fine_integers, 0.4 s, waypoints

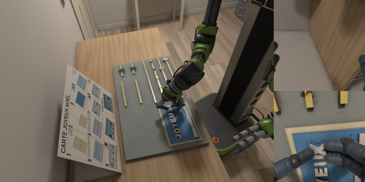R 546 60 28, 2 -1 -100, -94 33 -3, 14, tips 0 -16 129, 12 15 131, -12 15 131. L 492 371 143, 94 -5 -34, -34 2 -94, 126, tips 0 75 145, 12 -74 147, -12 -74 147. Base. Camera 869 469 776, -25 -61 -76, -88 47 -9
54607,5979,2832,-18144,25490,-350,1397,0,-1578,12949,1151,1538,13051,-1152,1521,13096,49216,37083,14349,-14335,15058,-10555,12610,0,7509,14541,1151,-7406,14654,-1152,-7406,14654,0,0,0

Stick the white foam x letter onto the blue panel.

54562,6043,2393,-18244,25393,-338,1003,0,-1376,12848,1151,1347,13032,-1152,1333,13049,49217,37071,14351,-14333,15061,-10556,12610,0,7496,14548,1152,-7410,14652,-1152,-7410,14652,11,8,3
